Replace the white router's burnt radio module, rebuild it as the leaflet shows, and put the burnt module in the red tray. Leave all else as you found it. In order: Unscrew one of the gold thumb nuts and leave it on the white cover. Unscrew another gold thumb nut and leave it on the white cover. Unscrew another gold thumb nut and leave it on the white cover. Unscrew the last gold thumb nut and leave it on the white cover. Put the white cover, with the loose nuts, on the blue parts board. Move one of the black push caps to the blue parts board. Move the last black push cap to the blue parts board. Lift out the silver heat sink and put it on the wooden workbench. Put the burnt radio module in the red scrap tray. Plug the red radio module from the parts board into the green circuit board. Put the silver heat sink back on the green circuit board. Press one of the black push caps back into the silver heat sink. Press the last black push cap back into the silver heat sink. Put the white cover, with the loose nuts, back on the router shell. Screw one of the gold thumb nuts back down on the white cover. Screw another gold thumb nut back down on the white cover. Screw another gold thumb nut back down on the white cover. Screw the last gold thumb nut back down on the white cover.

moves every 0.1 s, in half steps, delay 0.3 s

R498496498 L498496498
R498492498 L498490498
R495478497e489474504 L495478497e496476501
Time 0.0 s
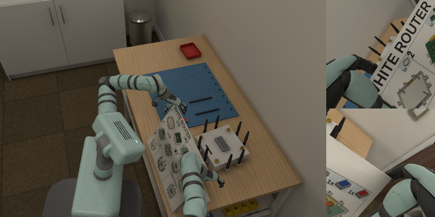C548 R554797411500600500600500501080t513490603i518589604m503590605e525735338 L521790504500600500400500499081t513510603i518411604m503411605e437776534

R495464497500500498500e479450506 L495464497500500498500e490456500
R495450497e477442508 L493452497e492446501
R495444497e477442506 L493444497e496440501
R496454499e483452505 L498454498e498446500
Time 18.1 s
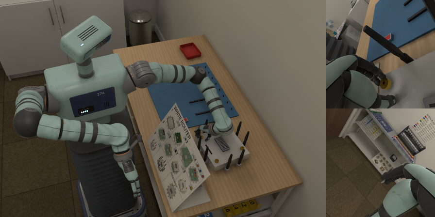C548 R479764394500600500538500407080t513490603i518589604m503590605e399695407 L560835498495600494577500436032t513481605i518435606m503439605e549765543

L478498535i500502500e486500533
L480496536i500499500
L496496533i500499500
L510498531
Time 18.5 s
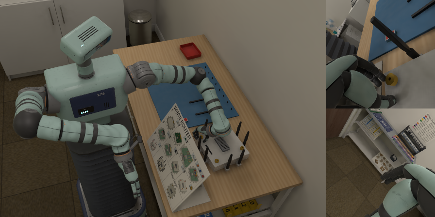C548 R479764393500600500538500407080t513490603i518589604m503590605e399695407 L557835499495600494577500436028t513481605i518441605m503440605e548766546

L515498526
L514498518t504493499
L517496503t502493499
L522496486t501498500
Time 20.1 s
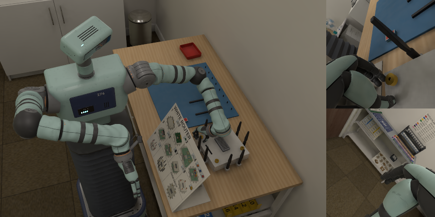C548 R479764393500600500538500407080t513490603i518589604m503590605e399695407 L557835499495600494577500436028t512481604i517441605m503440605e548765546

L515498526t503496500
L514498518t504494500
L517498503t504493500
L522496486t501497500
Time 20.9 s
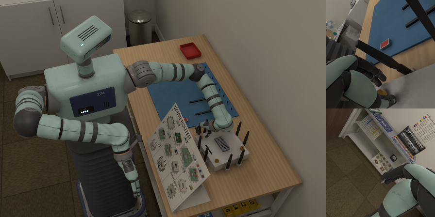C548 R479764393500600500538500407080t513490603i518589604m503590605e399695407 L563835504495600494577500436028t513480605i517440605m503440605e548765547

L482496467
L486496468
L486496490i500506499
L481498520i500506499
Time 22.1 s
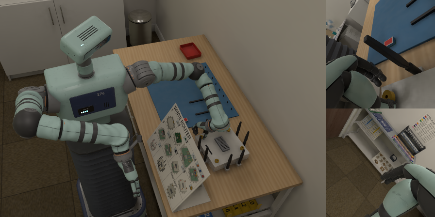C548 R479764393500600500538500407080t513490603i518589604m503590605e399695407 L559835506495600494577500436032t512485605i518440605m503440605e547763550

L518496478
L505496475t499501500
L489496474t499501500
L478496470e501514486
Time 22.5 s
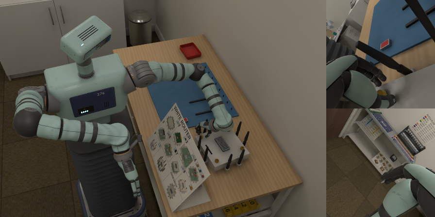C548 R479764393500600500538500407080t513490603i518589604m503590605e399695407 L563835504495600494577500436028t513481604i518440605m503440605e548764547

L482496467e503514481
L488496468e504512479
L486496492i499506500
L481498520i500506500
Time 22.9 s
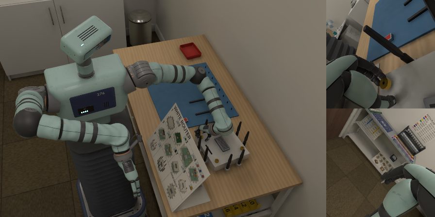C548 R479764394500600500538500407080t513490603i518589604m503590605e399695407 L560835498495600494577500436032t513481604i518435606m503439605e549766543

L478498535i500502500
L481496538
L496496535i500499500
L512496530
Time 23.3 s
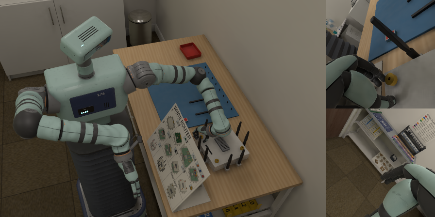C548 R479764393500600500538500407080t513490603i518589604m503590605e399695407 L557835499495600494577500436029t513482604i518441605m503440605e548765546

L515498524t503495500
L511498516t504493500
L507496493t503493499
L503494471t501497500
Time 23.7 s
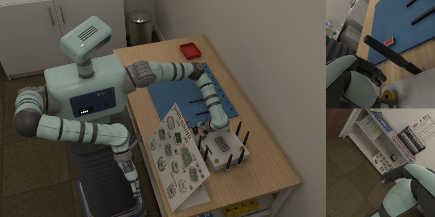C548 R479764393500600500538500407080t513490603i518589604m503590605e399695407 L559835506495600494577500436032t512485605i518440605m503440605e547763550

L499496476t499500500
Lt499501500
hold
Lt500501500
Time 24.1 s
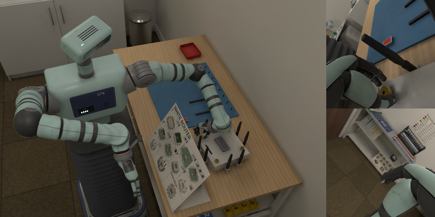C548 R479764393500600500538500407080t513490603i518589604m503590605e399695407 L560835502495600494577500436028t513480605i518440605m503440605e548764547

L494496501
L482496501
L470496504
L484498513
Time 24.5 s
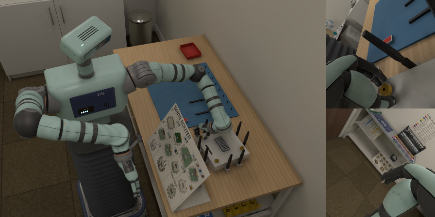C548 R479764393500600500538500407080t513490603i518589604m503590605e399695407 L559835502495600494577500436029t513481604i518440605m503440605e548764547

L506498523
L513496526500498500500t502495500
L514496520t503493499
L519498505t502493499
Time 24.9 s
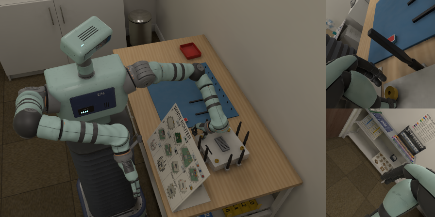C548 R479764393500600500538500407080t513490603i518589604m503590605e399695407 L557835504495600494577500436034t510487605i518440605m503440605e547763549

L522498486t501497500
L516496477t500501500
L506496477
L491496475e501514486
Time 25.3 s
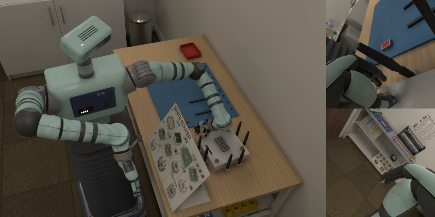C548 R479764394500600500538500407080t513490603i518589604m503590605e399695407 L562835505495600494578500437028t513480604i518440605m503440605e548763548

L480496471
L482496467
L486496468
L486496490i499506499
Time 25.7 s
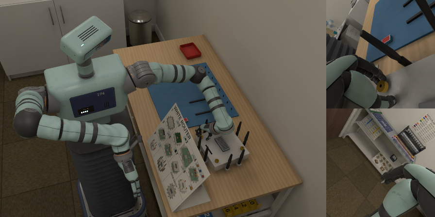C548 R479764393500600500538500407080t513490603i518589604m503590605e399695407 L561835500495600494578500437032t513482604i518437606m503438606e549765544

L481498520i500506499
L478498535i500501500
L480496536
L496496535
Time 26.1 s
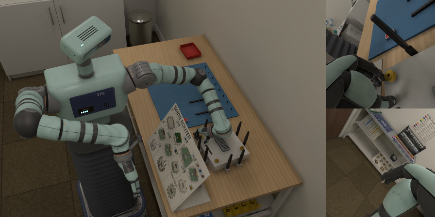C548 R479764393500600500538500407080t513490603i518589604m503590605e399695407 L558835497495600494578500437029t513482604i518440605m503440605e548766544

L512496530
L515498526t502496500
L514496518t503493500
L517496503t502493500
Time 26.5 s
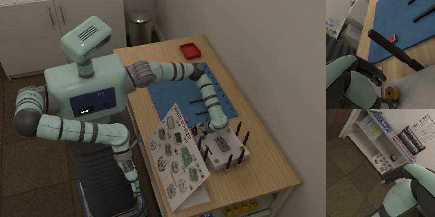C548 R479764393500600500538500407080t513490603i518589604m503590605e399695407 L557835504495600494578500437035t510487605i518440606m503440605e547764550

L522496486t501497500
L516496479t500500499
L505496475t500501500
L491496473
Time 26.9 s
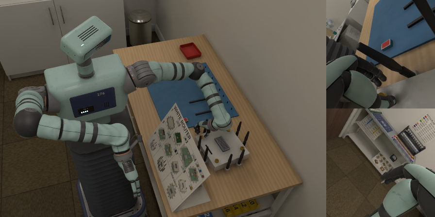C548 R479764394500600500538500407080t513490603i518589604m503590605e399695407 L562835505495600494578500437028t513480605i518440606m503440605e548763548

L480496471
L482498467
L488498468
L486496492i499506499
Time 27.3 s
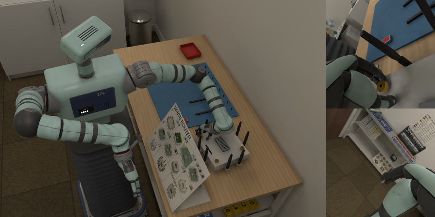C548 R479764393500600500538500407080t513490603i518589604m503590605e399695407 L561835500495600494578500437032t513481605i518437606m503438606e549765544

L481496520i500506499
L478496535e486498533
L480496536i500499500
L496496535
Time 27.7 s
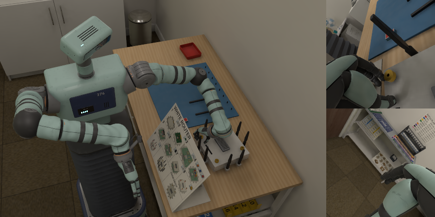C548 R479764393500600500538500407080t513490603i518589604m503590605e399695407 L558835497495600494578500437029t513481605i517440605m503440605e549765544

L512498530
L515498524
L514498518t503493499
L517496503t502494499
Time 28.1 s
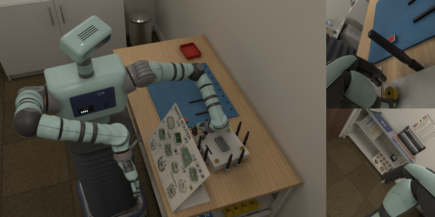C548 R479764393500600500538500407080t513490603i518589604m503590605e399695407 L558835504495600494578500437035t510487605i518440605m503440605e547764550

L522496486t500498500
L516496479
L506496477t499501500
L491496473t500501500
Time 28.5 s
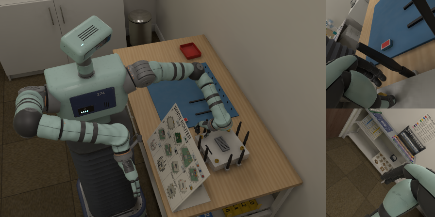C548 R479764394500600500538500407080t513490603i518589604m503590605e399695407 L562835504495600494578500437028t513481604i518440605m503440605e547764548

L480496469
L482496467
L486496468i500504500
L486498492i500506500
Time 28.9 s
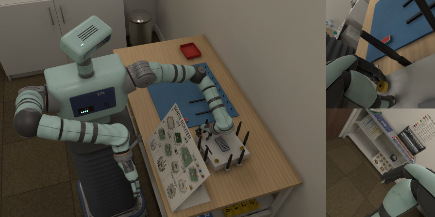C548 R479764393500600500538500407080t513490603i518589604m503590605e399695407 L561835500495600494577500437032t513481604i518436606m503438606e549765544

L481498520i500507499
L478496535
L480496536i500501500
L496496533i500498500
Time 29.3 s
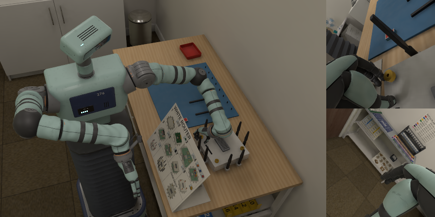C548 R479764393500600500538500407080t513490603i518589604m503590605e399695407 L558835497495600494578500437029t513482604i518440605m503440605e549765544

L512496530
L515498526t502496500
L512498518t503494500
L516496501t502494499
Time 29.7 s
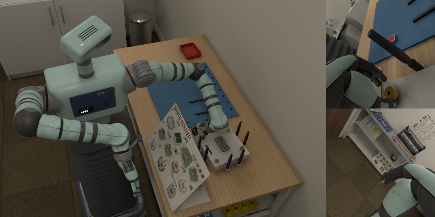C548 R479764393500600500538500407080t513490603i518589604m503590605e399695407 L558835504495600494578500437034t511487605i518440605m503440605e547763549

L524496485t500498500
L516496479
L505496475t499501500
L491498473e503516483
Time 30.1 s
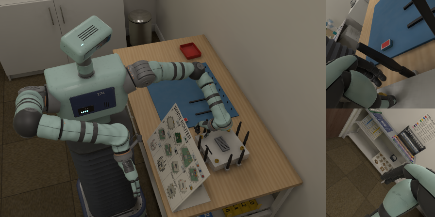C548 R479764394500600500538500407080t513490603i518589604m503590605e399695407 L562835505495600494578500437028t513480604i518440605m503440605e548763548

L480496471t500501500
L482496467
L488496468
L486498492i499506500
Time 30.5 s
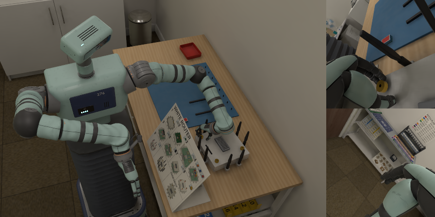C548 R479764393500600500538500407080t513490603i518589604m503590605e399695407 L561835500495600494578500437031t513481604i518436605m503438606e549765544

L482498522i500506500
L478496535i500502500
L480496536i500499500
L496496533
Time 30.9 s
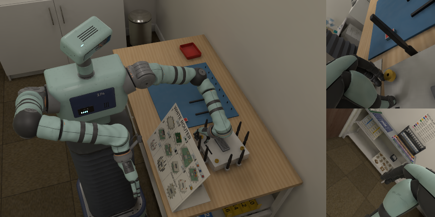C548 R479764393500600500538500407080t513490603i518589604m503590605e399695407 L558835498495600494578500437029t513482605i517440605m503440605e549765544

L509496529i500499500
L515498526
L511498516500504500500t502494499
L506496491500516500500
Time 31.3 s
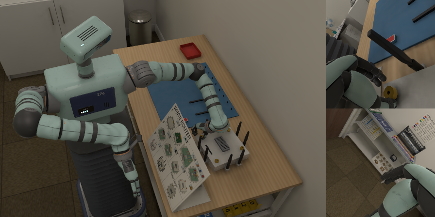C548 R479764393500600500538500407080t513490603i518589604m503590605e399695407 L558835504495600494578500437034t512487605i518440605m503440605e547763549

L503496471500528500500t500499500
L501496475500536500500
L500496490500538500500
L498496498500536498500
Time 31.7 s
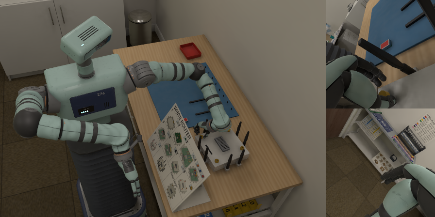C548 R479764394500600500538500407080t513490603i518589604m503590605e399695407 L560835503494600494570500428029t513481604i518440605m503440605e548764547

L496496501500536498500e497512496
L498496500500536500500
L498498500500534500500
L498498500500520500500
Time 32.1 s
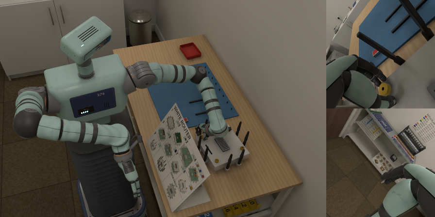C548 R479764393500600500538500407080t513490603i518589604m503590605e399695407 L560835502493600496547500412030t513482605i518440605m503440605e549765544

L498496500
hold
hold
Lt500497500i500503500m500503500
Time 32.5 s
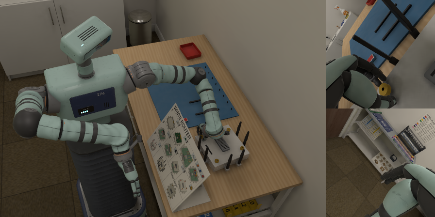C548 R479764393500600500538500407080t513490603i518589604m503590605e399695407 L560835502492600497532500405030t513482605i518440605m503440605e549766544

Lt500495500i500505500m500505500
Lt500495500i500505500m500505500
Lt500495500i500505500m500505500
Lt500496500i500505500m500505500
Lt500496500i500505500m500505500
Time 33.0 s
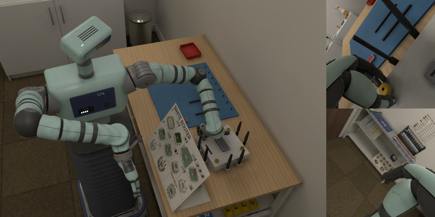C548 R479764393500600500538500407080t513490603i518589604m503590605e399695407 L560835502492600497533500405023t513479605i518443605m503443605e549766544

Lt499500500i500506500m500501500
Lt500496499i500503499m500502499
Lt500491497i500505498m500503498
Lt501489497
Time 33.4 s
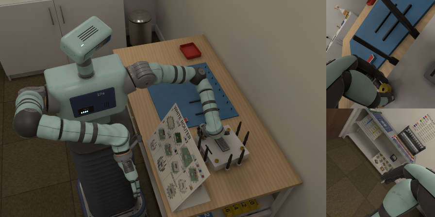C548 R479764393500600500538500407080t513490603i518589604m503590605e399695407 L560835502492600497533500405015t513475605i518448606m503447606e549766544

hold
L496494501i499506498m500505498
L496492501
L498492502500486500500
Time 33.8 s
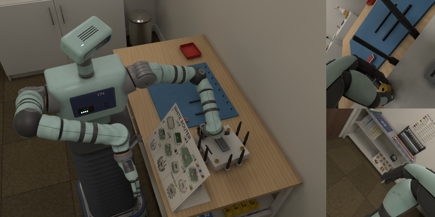C548 R479764393500600500538500407080t513490603i518589604m503590605e399695407 L560835502492600497533500405013t513474604i518449605m503447605e549766544

L498494502500470500500
L496496501500464500500
L496496503500464498500
L496496503500464498500
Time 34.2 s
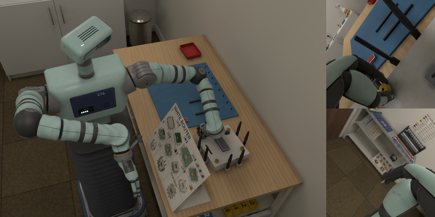C548 R479764393500600500538500407080t513490603i518589604m503590605e399695407 L560834502493600497543500410013t513474604i517449605m503448605e549764544

L496496503500464500500
L496496503500464500500
L498496502500464500500e494504509
L496496503500464500500
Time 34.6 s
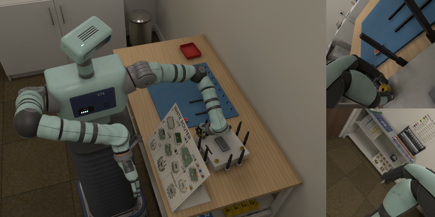C548 R479764393500600500538500407080t513490603i518589604m503590605e399695407 L560834502494600495563500423013t513474604i517449605m503448605e549763546

L496496503500464500500
L496496501500464500500
L496496501500464500500
L496496503500464500500
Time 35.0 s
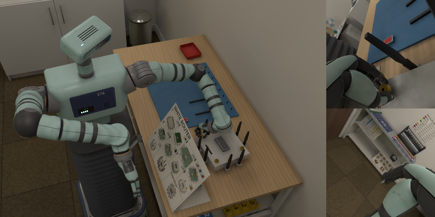C548 R479764393500600500538500407080t513490603i518589604m503590605e399695407 L560834502496600494582500443013t513474604i517449605m503448605e548763548

L496496503500464500500
L496496501500464500500
L496496501498466500500
L498496502498480500500
